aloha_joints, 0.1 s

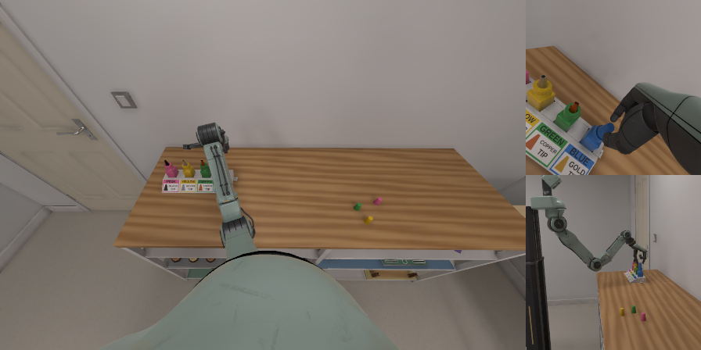R joints -24 35 99 -9 -97 11, 687 261 163, 0 0 -100, 99 16 0, 14, tips 20 33 149, 20 80 150, 8 52 88, -13 48 79. Torso joints 663. Base. Head 5 50. Camera 107 6 758, 64 5 -77, 8 -100 0
[-0.425, 0.605, 1.727, -0.158, -1.700, 0.193, 0.12, 0.020, 0.033, 0.149, 0.020, 0.080, 0.150, 0.008, 0.052, 0.088, -0.013, 0.048, 0.079, 0.663, 0.000, 0.000, 0.000, 0.080, 0.879]

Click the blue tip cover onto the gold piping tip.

[-0.424, 0.620, 1.735, -0.158, -1.722, 0.188, 0.12, 0.020, 0.033, 0.149, 0.020, 0.080, 0.150, 0.008, 0.052, 0.090, -0.013, 0.048, 0.080, 0.663, 0.000, 0.000, 0.000, 0.082, 0.880]
